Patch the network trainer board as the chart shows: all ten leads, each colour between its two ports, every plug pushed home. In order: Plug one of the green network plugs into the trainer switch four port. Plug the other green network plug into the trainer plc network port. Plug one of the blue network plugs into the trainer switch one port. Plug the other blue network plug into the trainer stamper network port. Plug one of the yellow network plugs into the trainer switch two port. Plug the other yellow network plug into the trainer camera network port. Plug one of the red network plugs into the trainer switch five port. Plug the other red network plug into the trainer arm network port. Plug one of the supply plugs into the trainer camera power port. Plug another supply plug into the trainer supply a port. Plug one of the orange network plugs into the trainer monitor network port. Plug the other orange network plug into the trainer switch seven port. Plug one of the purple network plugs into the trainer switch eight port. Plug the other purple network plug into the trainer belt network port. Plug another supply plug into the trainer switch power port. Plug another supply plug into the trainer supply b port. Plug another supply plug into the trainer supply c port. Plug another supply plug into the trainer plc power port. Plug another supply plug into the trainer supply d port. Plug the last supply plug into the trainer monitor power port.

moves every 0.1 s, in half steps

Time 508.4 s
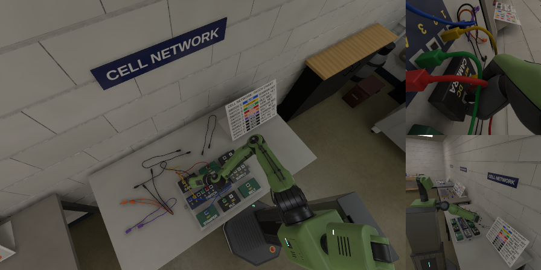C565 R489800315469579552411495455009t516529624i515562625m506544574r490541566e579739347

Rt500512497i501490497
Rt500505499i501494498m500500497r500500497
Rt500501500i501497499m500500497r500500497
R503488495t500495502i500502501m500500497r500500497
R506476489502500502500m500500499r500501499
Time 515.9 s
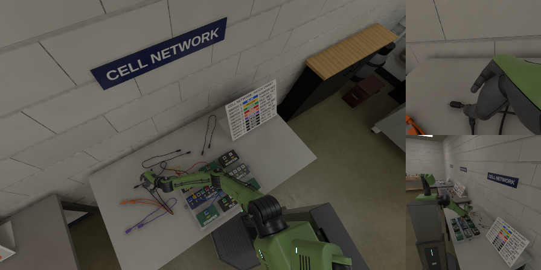C565 R412801309438574474457496590015t515526624i515568625m506544575r490540566e527763306

R498506498494504501500
hold
hold
hold
hold
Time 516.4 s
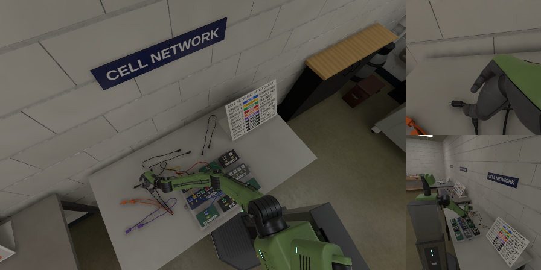C565 R412802308437573473459498591015t515526624i515568625m506544575r490540566e526763305

R486508500
R474516501500500498500
R469522495500498498500
R470522493500498498500
R475522494498498498500
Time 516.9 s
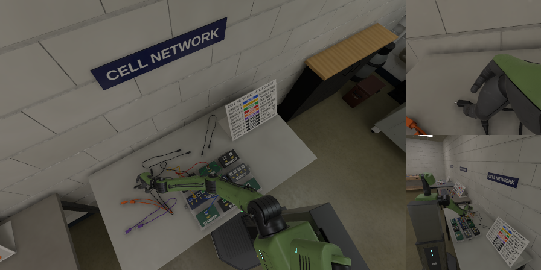C565 R405807308439574471457500590015t515526624i515568625m506544575r490540566e520763299

R481520493
R487518496500498498500
R491516497
R495516497500498500500
R498512498
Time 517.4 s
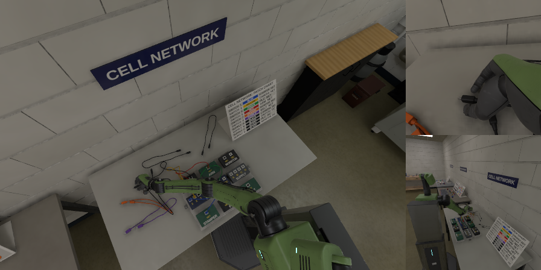C565 R402812306440574470455501590014t515526624i515568625m506544575r490540566e515762294

R498506500500500500500
hold
hold
Rt500505500i500495500
hold
Rt500506500i501494500
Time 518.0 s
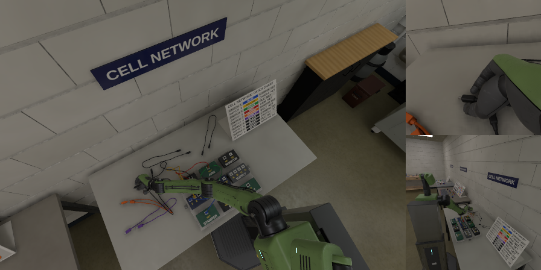C565 R402813306440574469456501590010t515530625i515565626m506544575r490540566e514762293

Rt500505500i501494500
Rt499505500i500494500
Rt499505500i500494500
Rt499505500i501494500
Rt500504498i501495498m500500499
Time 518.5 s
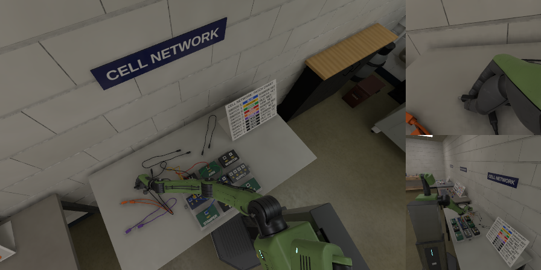C565 R402813306440574469456501590002t516534625i516558627m506544575r490540566e514762293

R500502500t500510496i502490496m500500497r500500498
Rt500515494i502486494r500500497
Rt500511497i501491497m500500497r500500497
Rt500506498i501494498m500500497r500500497
Rm500500497r500500497
Rm500500497r500500497
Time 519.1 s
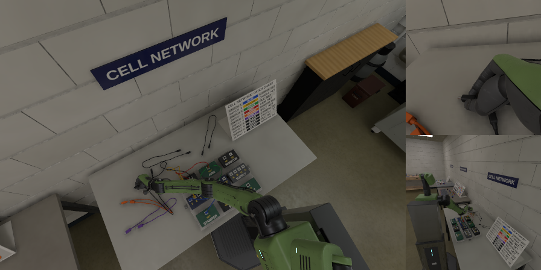C565 R402813306440574469456501590001t516535624i516557626m507544569r490540561e514762293

Rm500500497r500501497
R500498500t500507498m500500497
R500488500t500508498i501493498m500500497r500501498
R500476500r500501498
R500462500502502502500m500500498
R500454498502502502500
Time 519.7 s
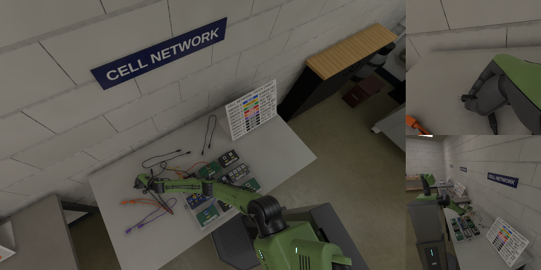C565 R402808306439574471456500590001t516535624i516558626m507544565r490542557e515762295

R493444497503500506500
R485436495506496509500
R474430492509490515500
R463424488510484521500
R459416489512482524500
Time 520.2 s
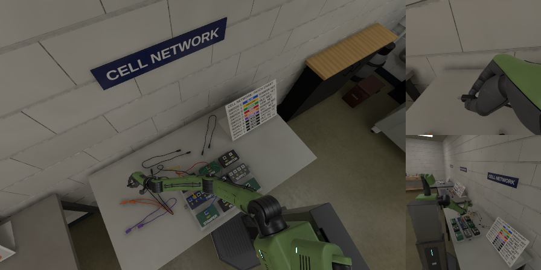C565 R396790305433569471451489587001t516535624i516558626m507544564r490542557e515760298

R461410488515480526500
R467410487515480528500
R473414486515480530500
R482418489515480530500
R490420488515480528500
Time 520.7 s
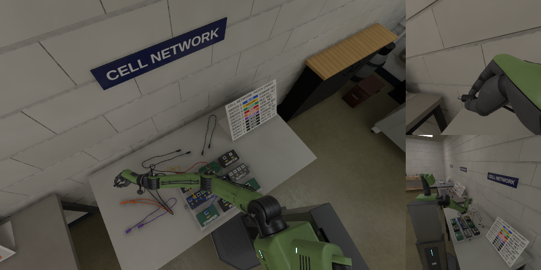C565 R388766301423554467443463573001t516535624i516558626m507544564r490542557e512756301

R499426484515480528500
R507432483515480528500
R513436481515478528500
R517440481515478528500
R523444480515478526500
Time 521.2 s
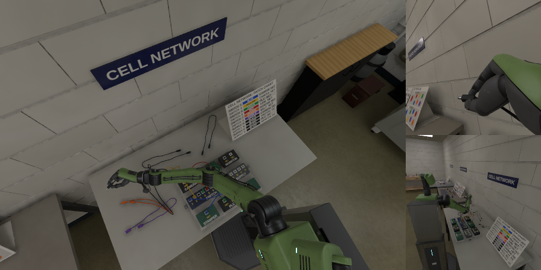C565 R389747296418539458443439555001t516535624i516558626m507544564r490542557e515753307

R525446479515478526500t501508498i501491497r500501499
R529450479515476526500t501507498i501492497
R533454480514476524500
R535456482514476524500t501509497i501492497m500501499
R539458481514476524500t501508498i501493498
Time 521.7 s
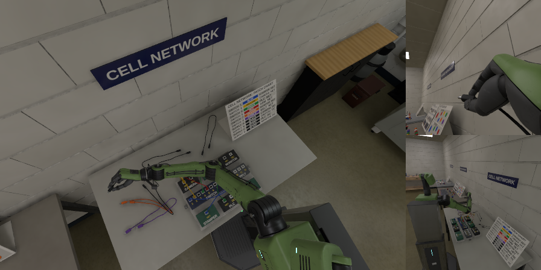C565 R398733290421527445450420533001t516535624i516557625m507545564r490543556e519749315

R541458481514474524500t501510497i502491497
R544458482514474524500t500509497i501492497
R546458482516474524500t500510497i501490497
R550458481516474522500t501512496i502489496
R551460481516474522500t500508498i501493498
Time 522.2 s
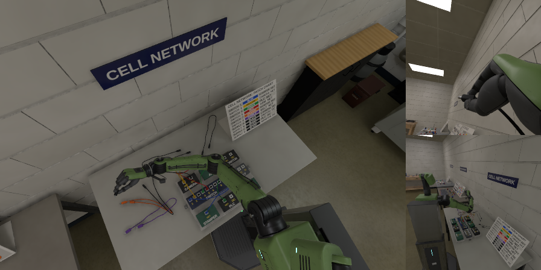C565 R410721285431520431464407510001t517535624i516557625m507545563r490543556e522743322

R552460483514472522500
R554462483514472522500t500509497i501491497
R556464482516472522500t501512496i502489496
R558468482518472521500t501513496i502488496
R560470483518472519500t501515495i503486495e508468521
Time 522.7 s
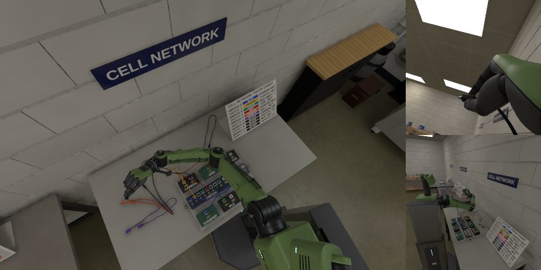C565 R425711279446518418484402488001t517535624i516557625m507545563r490543556e523736328

R560472483516472520500t501516495i503485494e507462517
R562474483516472520500t501517494i503484493
R564484483518472519500
R565488487518472519500
R565502491517472517500
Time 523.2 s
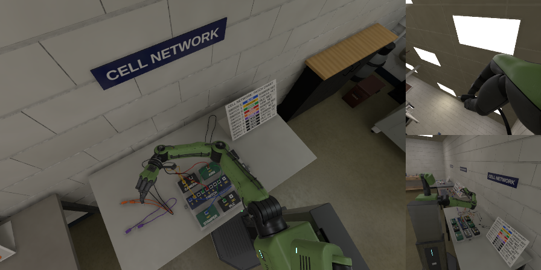C565 R443706275465524410507404472001t517535624i518557625m507545563r490543556e525726333

R566516493519472517500
R568530496519472517500
R569540502519470515500
R572550508519470513500
R575556513518468511500
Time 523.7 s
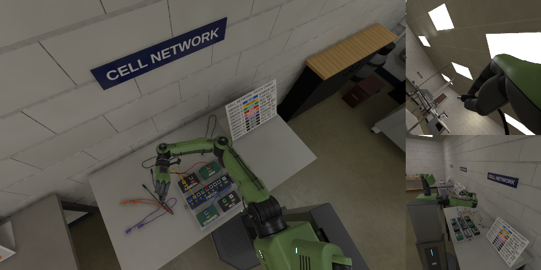C565 R462715275485536408530413461001t516535624i518557625m507545563r490543556e529719337

R578558519516466509500
R581556522512464508500
R584552528507462507500t503517494i501484494
R583548532505462503500
R577538533500464502500
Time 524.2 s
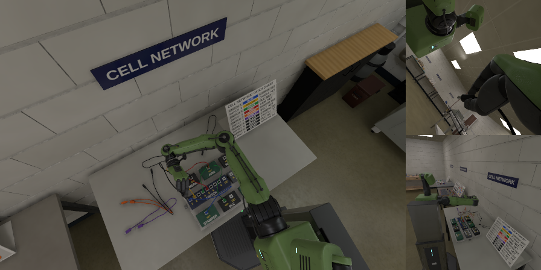C565 R484731282511544411549419467001t517535624i517557625m507545563r490543556e531712339

R568526531498468500500
R542514519500480498500
hold
R502500500500498500500t501514495i501487495
Rt501509497i500492497m500500499
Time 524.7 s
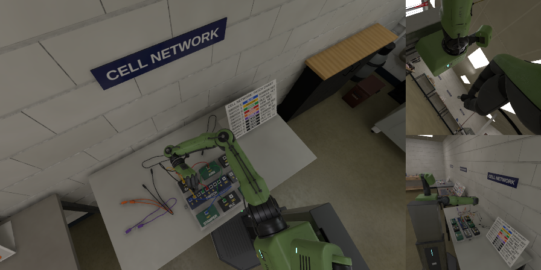C565 R494734286525542413553419475001t517535624i517557625m507545563r490543556e531708340

Rt501507498i500493498
Rm500499500
Rm500500501
Rt500507498
hold
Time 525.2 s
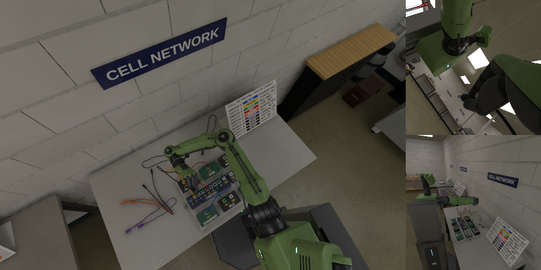C565 R494734286525542413553419475001t518535624i516557626m507545563r490543556e531708340

hold
hold
hold
hold
Rt498507498
hold
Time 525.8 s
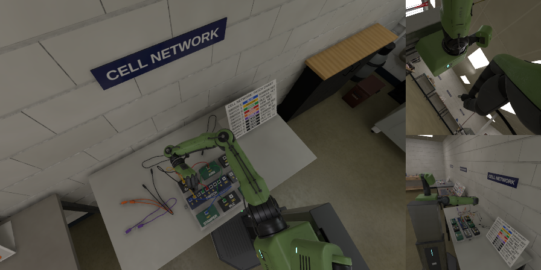C565 R494734286525542413553419475002t518535624i516557626m507545563r490543556e531708340

hold
hold
hold
hold
hold
hold
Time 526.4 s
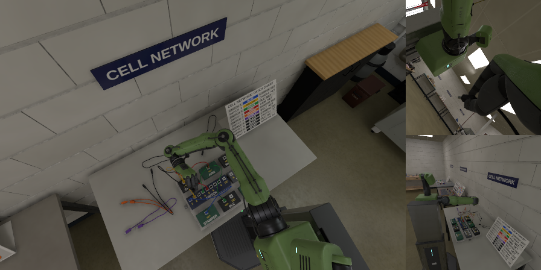C565 R494734286525542413553419475002t516535624i516557626m507545563r490543556e531708340

hold
hold
hold
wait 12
R500496500
R500482500e500482500
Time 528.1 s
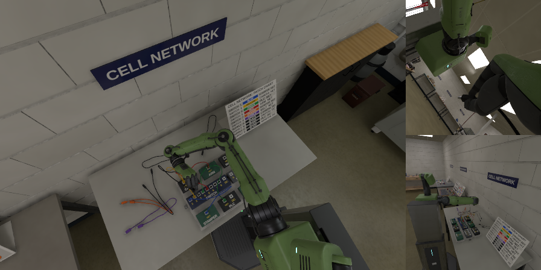C565 R494734286525542413553419476002t516535624i516557626m507545563r490543556e531708340

R502466500e500464500
R502458498e500452500
R502460498e500456500
R502470500e500468500
Re500486500
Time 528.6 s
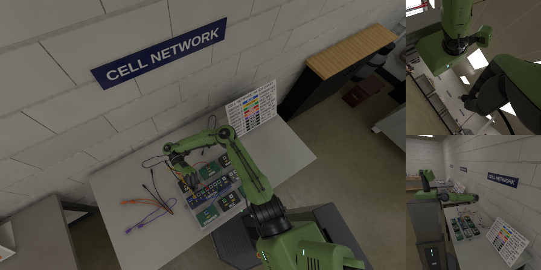C565 R494724286525542413553419476002t516535624i516557626m507545563r490543556e531698340

hold
hold
hold
hold
hold
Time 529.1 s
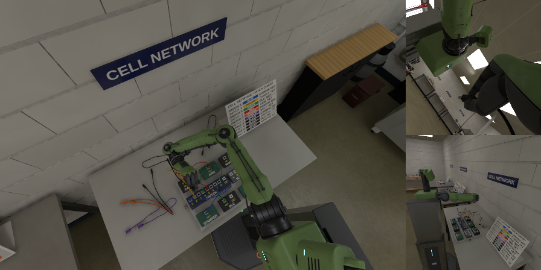C565 R494724286525542413553419476002t516535624i516557626m507545563r490543556e531698340

B497500499
B490500497
B479500495
B468500492
B457500488
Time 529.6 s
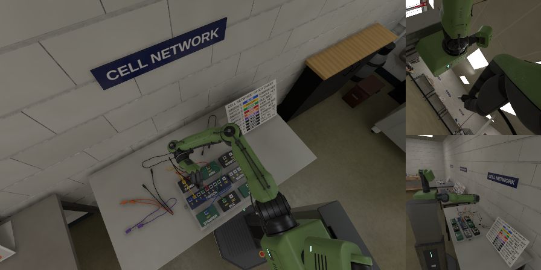C565 R502725290524542413552418475002t516535624i516557626m507545563r490543556e541698343

B449501486
B443501484
B438501484
B435501484
B434501483
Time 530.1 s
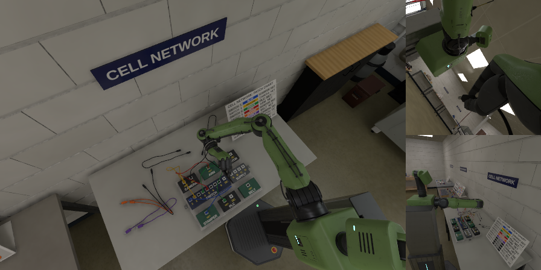C565 R537724305519542411551419472002t516535624i516557626m507545563r490543556e578698355

B435501483
B438501484
B443501486
B450501488
R495500497 B459500490
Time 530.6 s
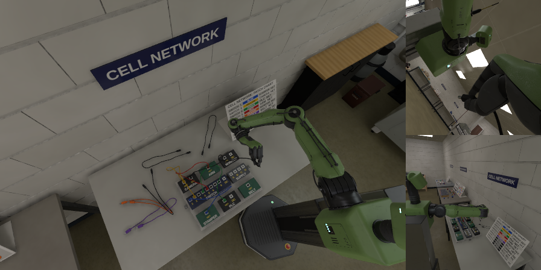C565 R573724318513542410549419469002t516535624i516557626m507545563r490543556e617698365

B469500493
B479500494
B490500496
hold
hold
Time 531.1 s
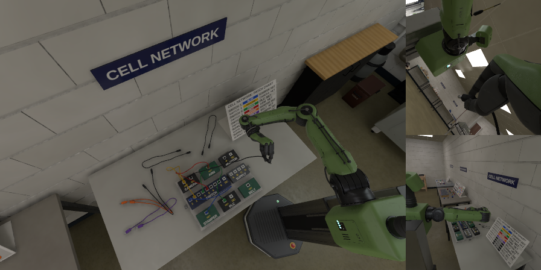C565 R584724321512542410549419468002t516535624i516557626m507545563r490543556e628698368

hold
hold
hold
hold
hold
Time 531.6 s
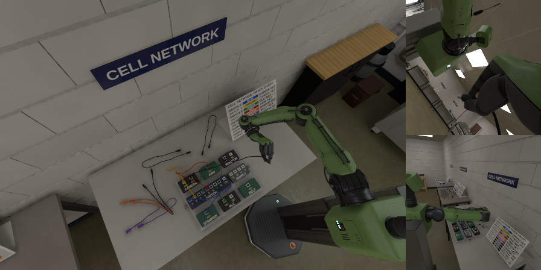C565 R584724321512542410549419468002t516535624i516557626m507545563r490543556e628698368

hold
hold
hold
hold
hold
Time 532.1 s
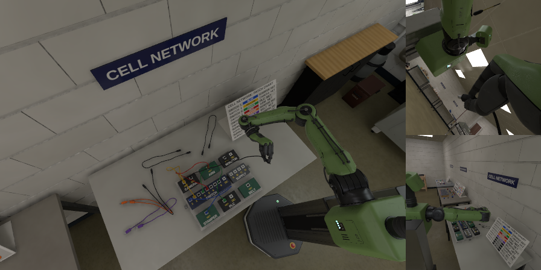C565 R583724321512542410549419468002t516535624i516557626m507545563r490543556e628698368

R473504503508514499500
R448508509518526498500
R439508514523530499500
R438508516523532501500t499507498i501492497
R437508519522532501500t500509497i502490496
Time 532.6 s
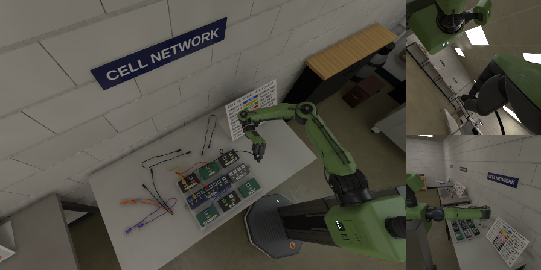C565 R571727324494555417539425447002t516535624i516557626m507545563r490543556e626693368

R437508521522532501500t500511497i502488496
R438508523522532501500t500513496i502487495
R439508525522530501500t500515495i502486494m500500499
R439506525522530503500t501517494i503485493
R437506527524530503500i503484494
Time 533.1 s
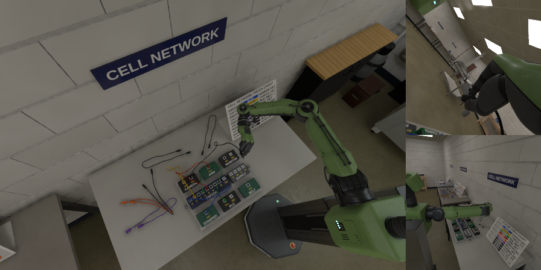C565 R553729331471570435521438424001t515535624i516556625m507545563r490543556e624687367

R437506527524530503500
R437506525524530503500
R439508525524530503500
R441508526525528504500
R441508526525528504500
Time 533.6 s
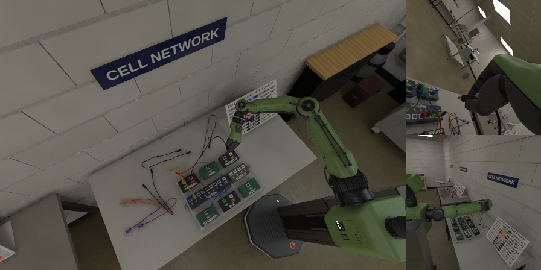C565 R536732339455581462499458409001t515535624i517556625m507545562r490543556e620679365

R441508526527528504500
R444508529526528502500
R447510530525528500500
R449512532527526499500t503517494i502484493
R452512533527526499500
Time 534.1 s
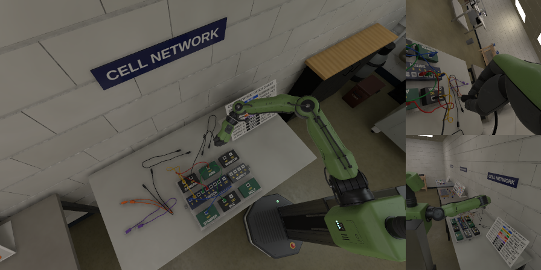C565 R521735349449586496475481405001t515535624i516556625m507545562r490543556e614671361

R452512533527526499500
R454514532529526499500
R455514530530524501500
R454516526530524501500
R453518524530524501500
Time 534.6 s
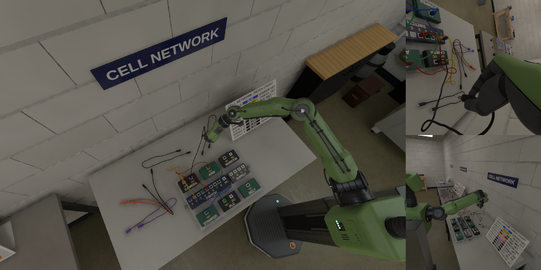C565 R509738359453583530453505412001t516535624i516556625m507545562r490543556e604664354

R454520520530522503500
R456522515530520509500
R465524509528520514500
R495526504519518519500
R529528499510516524500
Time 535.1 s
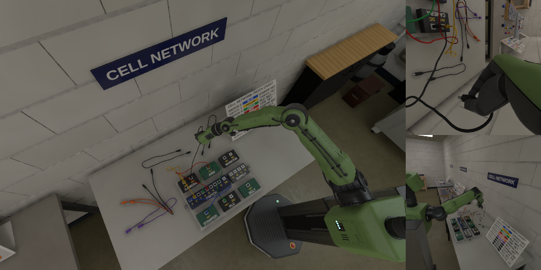C565 R500744363455568558436520426001t516535624i516556625m507545562r490543556e595663346

R563526479497510524500t501514495i502487495
R580524455489506523500t501513496i502489496
R578528436485504520500t501514495i502487495
R573532427486504515500t502516495i503485494
R568538427487504511500t502517494i503484493
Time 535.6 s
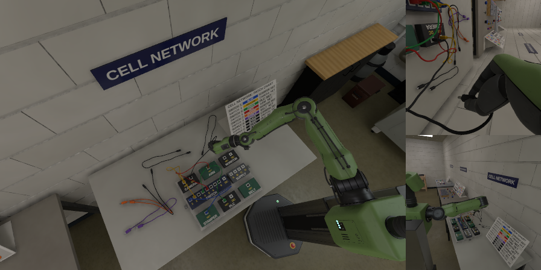C565 R519752351446563556428501430001t516535624i516557625m507545562r490543556e616677363

R568540431487506506500
R571542434489508504500t502514495i502487495
R573542436490510501500t501512496i501488496
R574540437489510499500t501507498i501493498
R571540441490510495500
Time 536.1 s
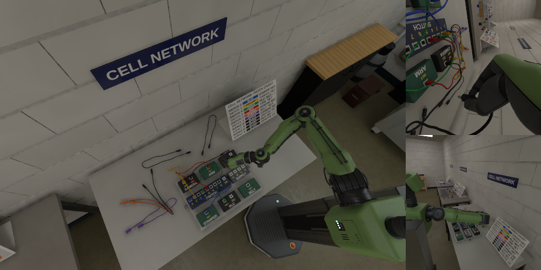C565 R538763333449567553423491437001t517535624i516557625m507545562r490543556e633706368

R567540448492510494500t500507498m500500501
R561544455496508493500t500508498i501491497
R546552468501504491500t500507498i501492497
R531560479505502490500
R513564489509498491500t500508498
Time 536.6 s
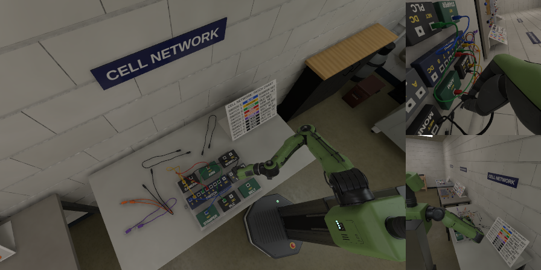C565 R552777322457572555419496442002t517534624i516557625m507545563r490543556e649737357

R503562497510494492500
R499556498508494493500
R499548498504498494500
R499540498503500495500
R499534498
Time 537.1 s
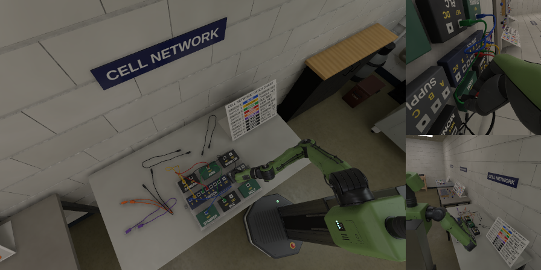C565 R552791322460571558421505439002t516534625i516557625m507545563r490543556e654752344

R501526497499500498500
R502520499499500498500
hold
hold
hold
hold
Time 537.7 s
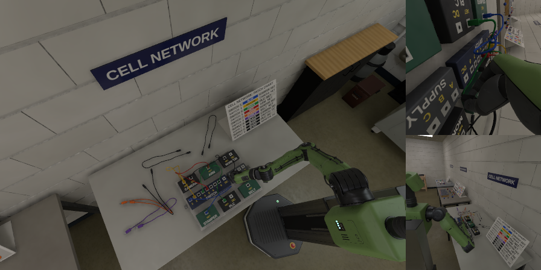C565 R553795321461571558421506439002t516534625i516557625m507545563r490543556e655754341

hold
R499506496497502499500
R498510494496504499500
R499508496
R499506498498500501500
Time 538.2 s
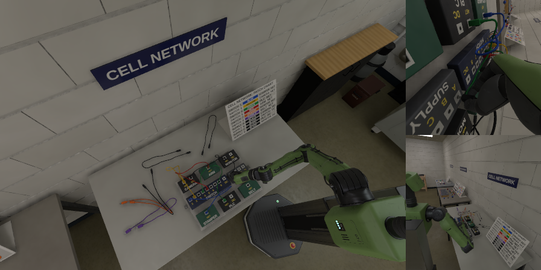C565 R552797321462573557420505440002t516534625i516557625m507545563r490543556e655756340

R500504500
R501504502
R501504502
R503504501
Rt501510497
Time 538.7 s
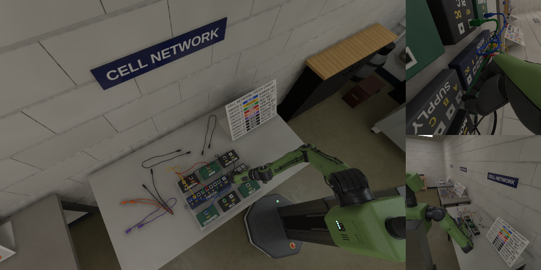C565 R553798321461573557420504440002t516534625i516557625m507545563r490543556e656756340

Rt502512496i502490497
Rt502513496i502488496
Rt502515495i502486495m500500499
R501504502t502519493i503481492
R501506504t504529486i506471485m499500500
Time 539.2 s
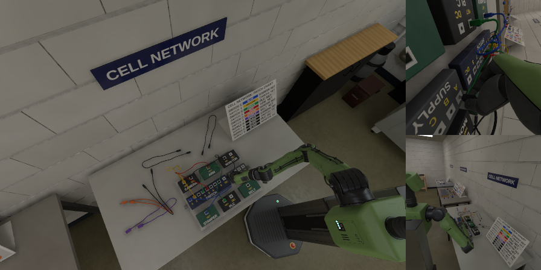C565 R553798321461573557420504440000t516536624i516557625m507545563r490543556e656755340

R503508508t505533484i507468483
R503512508t504532484i507468482
R504516507499500498500
R505518509
R506518511
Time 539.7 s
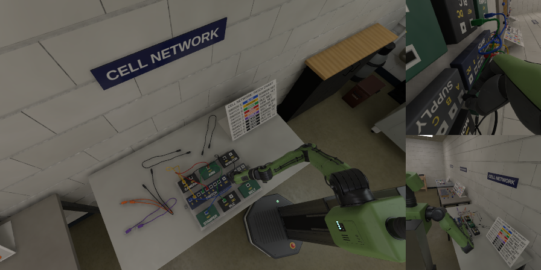C565 R553799321460573556421503439000t516537624i516557625m506545563r490543556e656755340

R506520511501500497500
R504522513
R504522511
R503520509
hold
